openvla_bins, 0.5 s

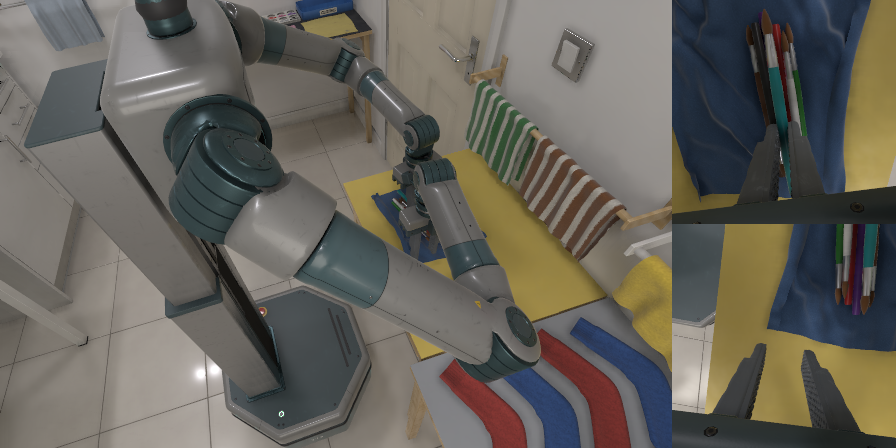R 225 69 953, 10 63 77, 94 -32 15, 40. L 229 -58 1097, 9 63 77, -86 44 -25, 10. Base. Camera 1641, -9 -63 -77

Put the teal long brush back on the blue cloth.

128 128 128 128 128 128 80 128 132 134 128 128 128 32 128 128 128
